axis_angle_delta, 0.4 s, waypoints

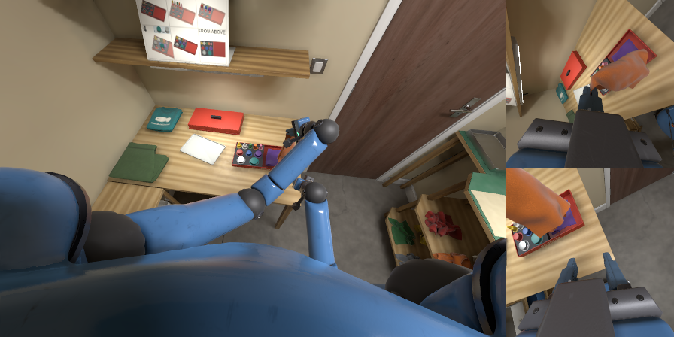R 466 -168 215, 56 1 -83, -20 -97 -14, 50. L 613 -80 395, 61 36 -71, -61 -36 -71, 2. Base. Camera 97 9 936, 50 7 -86, 14 -99 0

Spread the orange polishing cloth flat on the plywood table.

right position: -0.3 3.0 -1.0; rotation: -0.89 -0.46 -0.05 12.5
left position: -1.0 -0.3 -0.8; rotation: 0.01 0.00 1.00 8.9; gripper: 0.0
base: 0.0 0.0 0.0
